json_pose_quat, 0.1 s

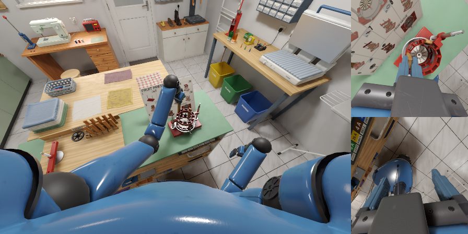R 300 -400 950, 0 0 -100, -34 -94 0, 94. L 622 -19 1111, 28 -20 -94, -58 -81 0, 9. Base. Camera 101 1 1704, 56 1 -83, 1 -100 0
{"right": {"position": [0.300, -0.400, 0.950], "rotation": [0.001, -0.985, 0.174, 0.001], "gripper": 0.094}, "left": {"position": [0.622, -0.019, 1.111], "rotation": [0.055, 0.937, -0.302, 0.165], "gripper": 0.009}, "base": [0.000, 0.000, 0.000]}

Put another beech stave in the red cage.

{"left": {"position": [0.622, -0.019, 1.079], "rotation": [0.054, 0.937, -0.302, 0.167], "gripper": 0.000}}
